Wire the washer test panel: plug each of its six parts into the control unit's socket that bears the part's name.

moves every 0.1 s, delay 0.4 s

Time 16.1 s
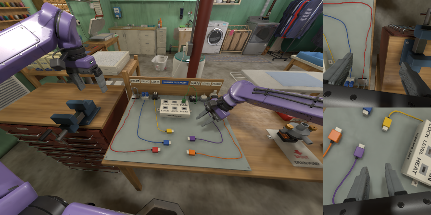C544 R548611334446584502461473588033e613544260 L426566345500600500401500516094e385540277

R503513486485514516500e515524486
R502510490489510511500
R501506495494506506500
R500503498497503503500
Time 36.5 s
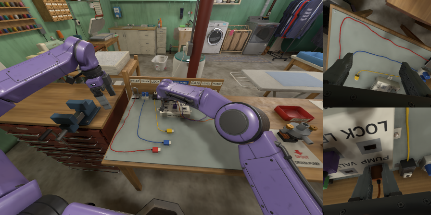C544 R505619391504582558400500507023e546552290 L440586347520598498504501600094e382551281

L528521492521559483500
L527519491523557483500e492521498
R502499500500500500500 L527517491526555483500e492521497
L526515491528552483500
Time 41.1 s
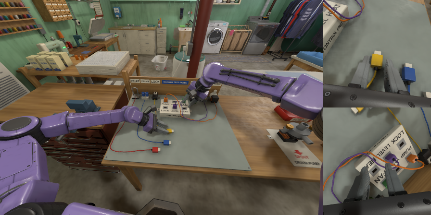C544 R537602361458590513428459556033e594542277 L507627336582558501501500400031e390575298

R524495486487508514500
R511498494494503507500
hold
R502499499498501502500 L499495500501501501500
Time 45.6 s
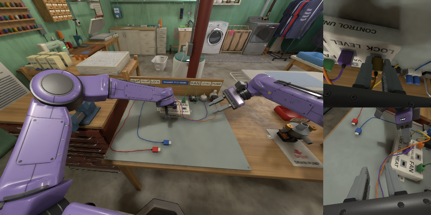C543 R560596348422562497468465588033e612552267 L504617376504581559400500507023e433542307

L499519499
L499521499
L500502501499500500500
L500502500497500501500
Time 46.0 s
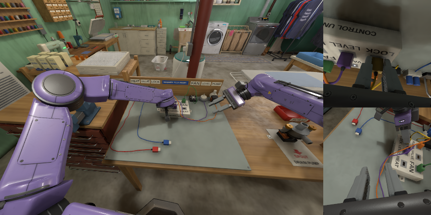C543 R560596348422562497468465588033e612552267 L504619376504580560400500507023e433542308

hold
hold
hold
hold
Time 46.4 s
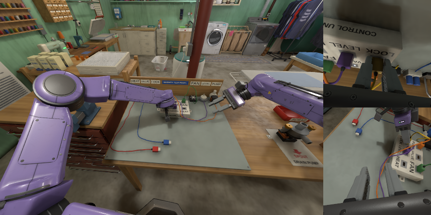C543 R560596348422562497468465588033e612552267 L504619376504580560400500507023e433542307

L499500498498500500500
L499498498
hold
hold
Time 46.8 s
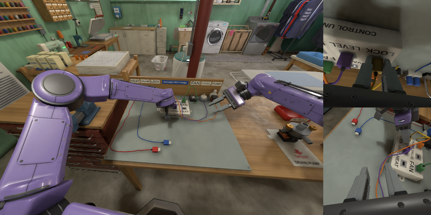C544 R560596348422562497468465588033e612552267 L504619376504581559400500507023e433542307

hold
L500499499500500500500
hold
hold
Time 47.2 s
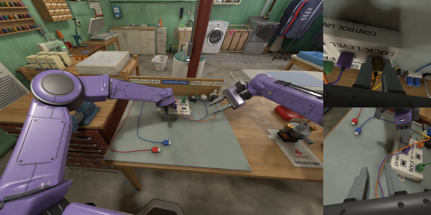C544 R560596347422562496468465588033e612552266 L504619375504581558400500507023e433542306

hold
L500500500
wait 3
L500500500500500500510
hold
hold
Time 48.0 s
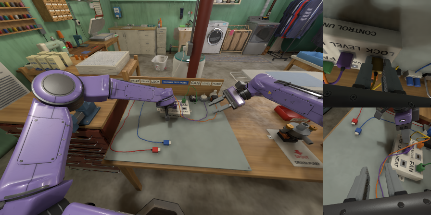C544 R560596347422562497468465588033e612552266 L504619376504581558400500507023e433542307

L499492494
L498480485
L496469474498498499500
L494466465495496496500
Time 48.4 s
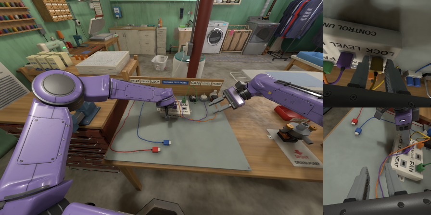C544 R560596347422562497468465588033e612552266 L504619375504581558400500507033e433542307

L492473461489490491500
L491484460483484486500
L490494460478479481500
L490499459475477479500
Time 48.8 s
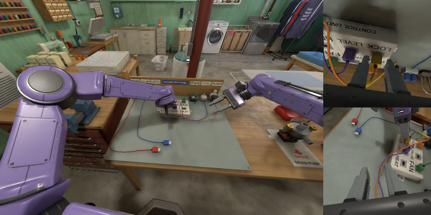C544 R560596347421562497468465588033e612552266 L503610368504582556400502506033e429536303

L489501458473476478500
L489502458473476477500
L490503459473475477500
L492504460473475477500
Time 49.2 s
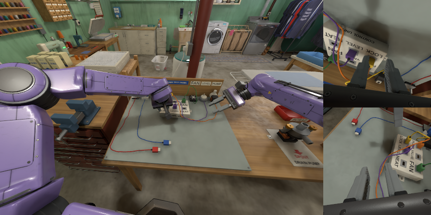C544 R560596347421562497468465588033e612552266 L500606354512591539404520482033e418536300

L493506462472475477500
L493508464472476477500
L494509467473476477500
L494511470473476477500
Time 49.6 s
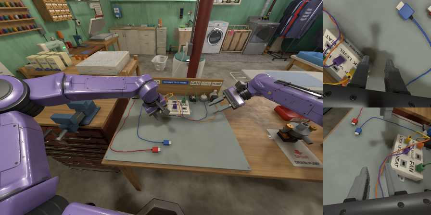C544 R560596347422562497468465588033e612552266 L496607340529594516421533448033e404544298

L495513472473476477500
L496516474473476477500
L497517478475477479500
L497517482477479481500
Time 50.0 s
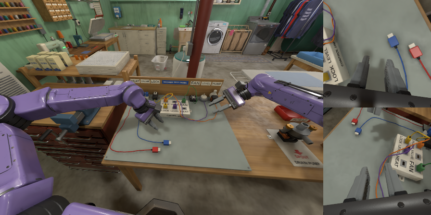C544 R560596347422562497468465588033e612552266 L494610329552585498450530419033e390555293

L498514487482483484500
L498511490486487488500
L499507494491492492500
hold
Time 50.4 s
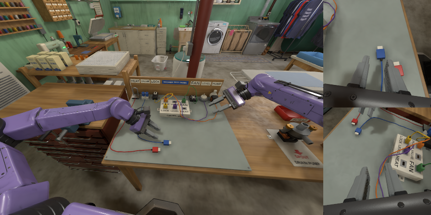C544 R560596347422562497468465588033e613552266 L493615321574567493480511403033e379567285

hold
hold
L502502500500500500495
L509509500500499500500
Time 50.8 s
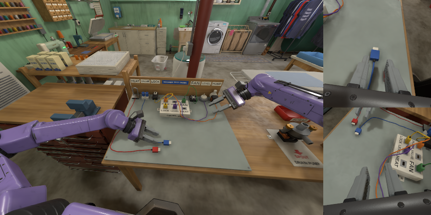C544 R560596347422562497468465588033e612552266 L493618318582557494493500400033e376572281

L517517501
L523522502501498501500
L525523503501498501500
L522519502
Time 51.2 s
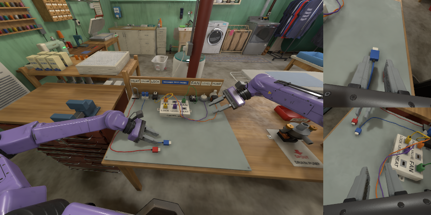C544 R560596347422562497468465588033e612552267 L493619318582557494493499400028e376572281

L516514500
L510507499
L506503500
L503500500
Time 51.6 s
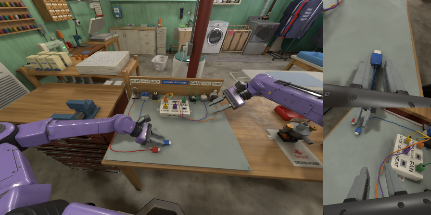C544 R560596347422562497468465588033e612552266 L501627319582558496495500400028e382572290

L501500500500500500472
hold
hold
hold
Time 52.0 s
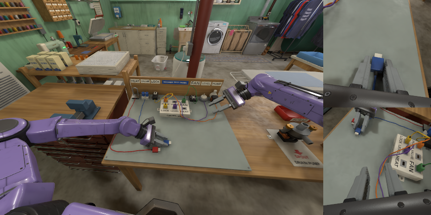C544 R560596347422562497468465588033e612552266 L504629319582558496496500400028e385572292

L500497500501500500500
L500487501503503503500
L501474502507506506500
L503467508512511510500
L506466514516515514500
L510470524520519518500
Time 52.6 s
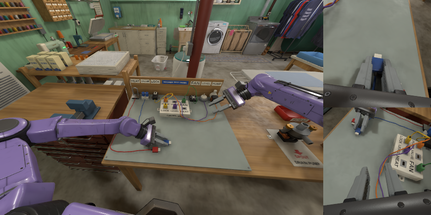C544 R560596347422562497468465588033e612552266 L504628319582558497495500400023e385571292

L513473531523522521500
L515476536525524522500
L516476538525524522500
L515476538525524523500
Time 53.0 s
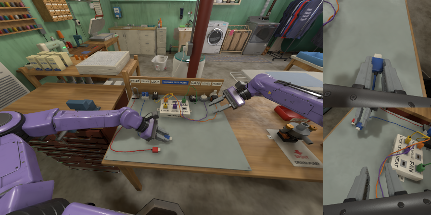C544 R560596348422562497468465588033e613552267 L505618322573568495481513403023e390562296

L515475539526524523500
L514476540526524523500e556464502
L514477542526524522500
L513479546526524522500
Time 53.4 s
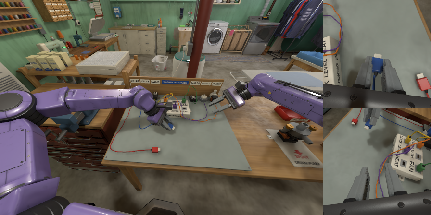C544 R560596347422562497468465588033e612552266 L510609334552585499450530419023e407549303

L512481551526524522500
L510485561526524522500
L509488570525523522500
L507493575524523521500
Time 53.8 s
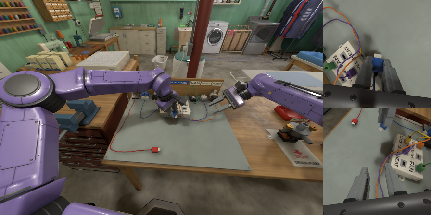C544 R560596347422562497468465588033e612552266 L515601348529594515421533448023e426538304

L505498573523521519500
L503513558519517515500
L502527541515513511500
L500540522510509507500
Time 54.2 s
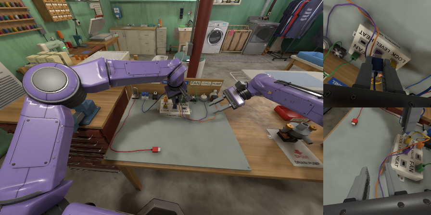C544 R560596347422562497468465588033e612552267 L519596369512592537404520481023e444538304

L499544510507506505500
L499540503
L499531501
L500518500
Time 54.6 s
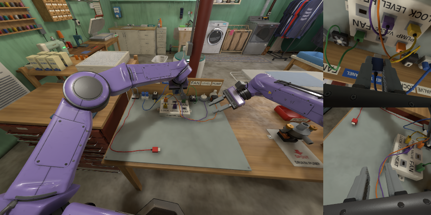C544 R560596347422562497468465588033e612552266 L520600388505584554400504504023e453545307

hold
hold
L499501500
hold
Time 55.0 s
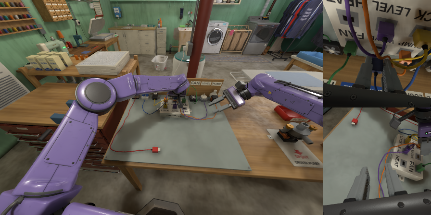C544 R560596347422562497468465588033e612552266 L520613390504582557400500507023e453549309

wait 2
L499501500
L499502500
L498504501
L499506501
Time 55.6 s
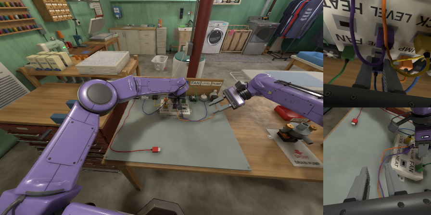C544 R560596347422562497468465588033e612552266 L520614390504582557400500507023e453549309

L499507500
L500508500
L500508499
L500508499
L500510499
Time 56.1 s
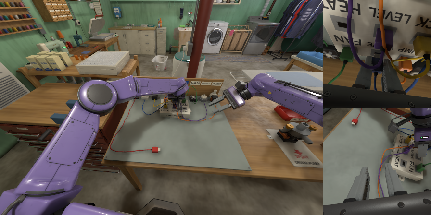C544 R560596347422562497468465588033e612552266 L520615390504582557400500507023e453550309

L500512499
L500513499
L500514499
L500516499
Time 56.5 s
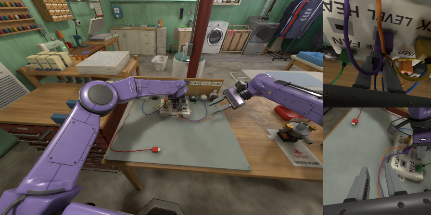C543 R560596348422562497468465588033e612552267 L520617390505581558400500507023e453550310

L500518499
L500520499
L500522499
L500521499
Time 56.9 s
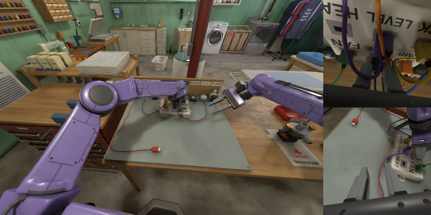C543 R560596348422562497468465588033e613552267 L520618391505580560400500507023e453551310

L500502502500500500500
hold
hold
hold
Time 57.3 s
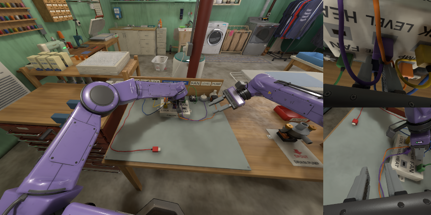C543 R560596348422562497468465588033e613552268 L520619391505580560400500507023e453551311

hold
hold
R500501501 L500500502
L500498502
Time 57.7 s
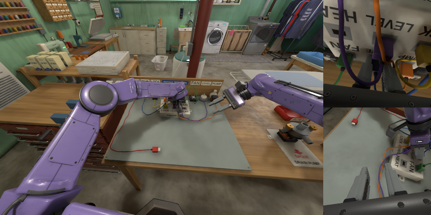C544 R560596348422562497468465588033e612552267 L520619390505580560400500507023e453550310

hold
hold
hold
L500500500500500500500
hold
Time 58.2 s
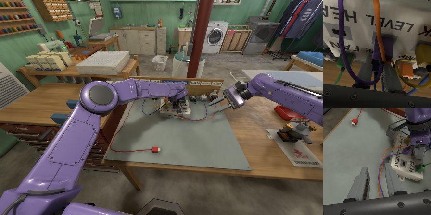C544 R560596347422562497468465588033e612552266 L520619390504580559400500507023e453550309

hold
hold
L500500500500500500510
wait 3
L500499499
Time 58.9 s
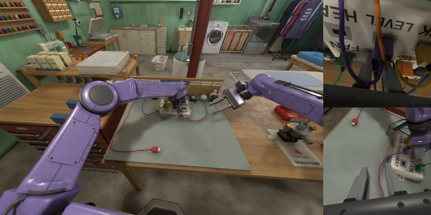C544 R560596347422562497468465588033e612552266 L520619390504580559400500507031e453551309

L499490494
L498477486
L494468474499498497500
L489465462495495495500
L480475451488489489500
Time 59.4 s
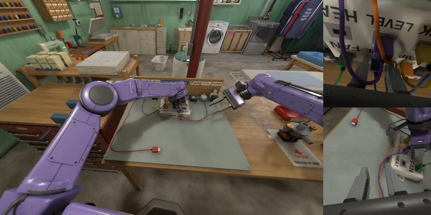C544 R560596347422562497468465588033e612552266 L520618389504580559400500507033e453550309

L472487445482483484500
L466497440477478480500
L463501437474476478500
L463501436473475477500
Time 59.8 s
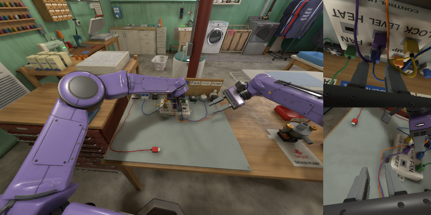C544 R560596347421562497468465588033e612552267 L517607378506583556400506502033e444540306

L464501434472475477500
L464499426471475477500
L464498432472475477500
L466505439472475476500
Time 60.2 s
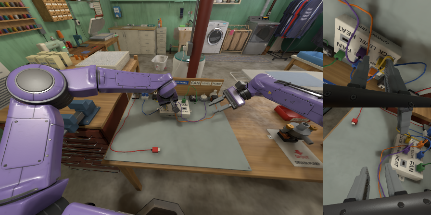C544 R560597347421562496468465588033e612552265 L505607359517592536408528472032e422538301

L468510445472475477500
L472513451472475477500
L478513456473476477500
L482515463473476476500
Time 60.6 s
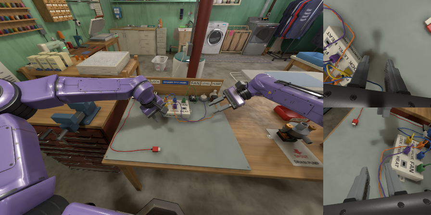C543 R560596348421562497468465588033e612552267 L493607336536592513431536437033e397546295

L484516468473476476500
L485517472475477478500
L487517475478479481500
L490514480482484485500
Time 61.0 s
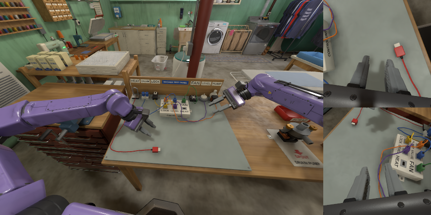C544 R560596348421562497468465588033e612552267 L485611320559580500463527411033e378561282

L493510486487488488500
L496506492492493493500
hold
hold
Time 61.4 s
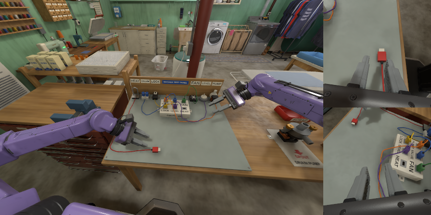C544 R560596347422562497468465588033e613552267 L480617311578563498492507401033e369576265

hold
L508508500500500500500
L517517500
L523524500
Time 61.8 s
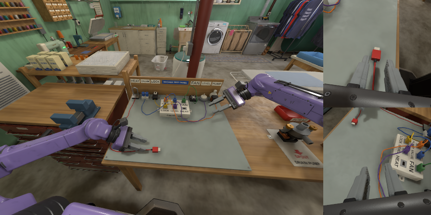C544 R560596347422562497468465588033e612552266 L479618309582558498498500400033e367579260

L524524500500499499500
L520519500
L516513499
L510507500500500500500
L507503500
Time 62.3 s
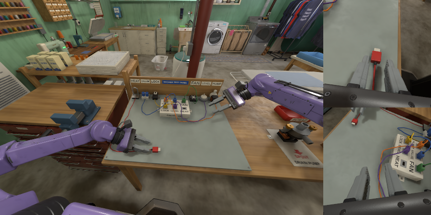C544 R560596347422562497468465588033e612552266 L484624309582558498498500400033e370576268

hold
L501500500500500500467
hold
hold
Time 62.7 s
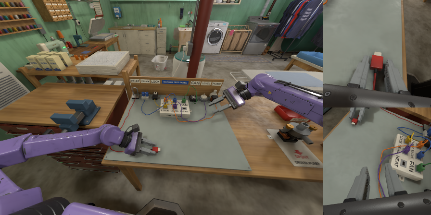C544 R560596347422562497468465588033e612552266 L490628309582557499499500400033e372574275

hold
L500498500501500501500
L500487501503503503500
L502475502506506506500
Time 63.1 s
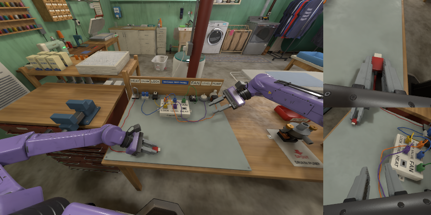C544 R560596347422562497468465588033e612552266 L490628309582557499499500400023e373574275

L508468507512511510500
L515470514516516514500
L524476524520520519500
L530481531523523521500
